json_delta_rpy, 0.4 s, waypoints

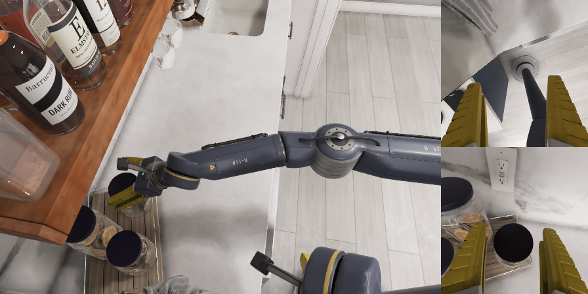R 912 205 183, 77 36 -53, 42 -91 0, 97. L 391 216 296, 0 0 -100, 15 -99 0, 110. Camera 482 297 894, 31 -40 -86, -84 -54 -5

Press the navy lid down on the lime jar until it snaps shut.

{"right": {"position": {"x": 0.4, "y": -1.3, "z": -0.1}, "rotation": {"roll": 0.0, "pitch": -0.1, "yaw": 0.0}, "grip": 0.53}, "left": {"position": {"x": 0.0, "y": -0.1, "z": 0.0}}}
